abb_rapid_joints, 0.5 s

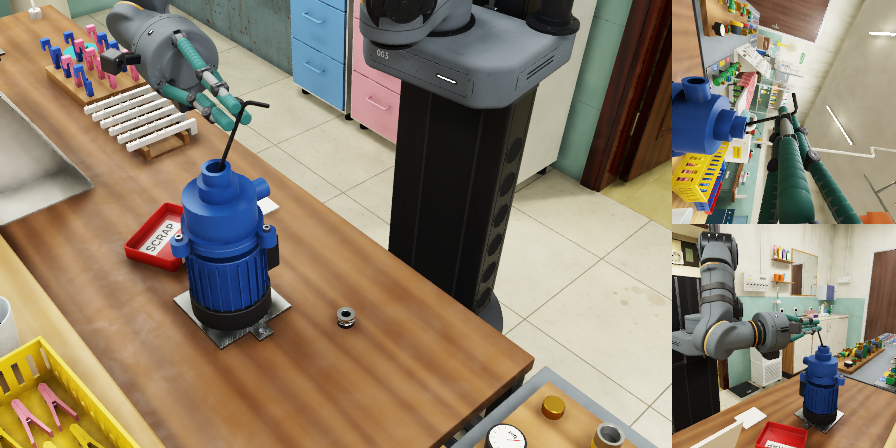R joints -12 52 49 104 24 125 14, 583 78 298, 27 96 0, -80 23 55, 10. Torso joints 752. Base. Camera 1048 639 732, -58 -50 -64, -66 75 1
MoveAbsJ [-12.5,52.3,49.1,104.2,24.3,125.0,14.3], vmax, fine, tool0;
g_MoveTo 9.8;
Set_torso [751.8];
Set_base [0.0,0.0,0.0];

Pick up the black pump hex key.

MoveAbsJ [-12.1,51.6,51.4,102.7,25.1,124.2,14.2], vmax, fine, tool0;
g_MoveTo 0.0;
Set_base [0.0,-0.1,0.0];
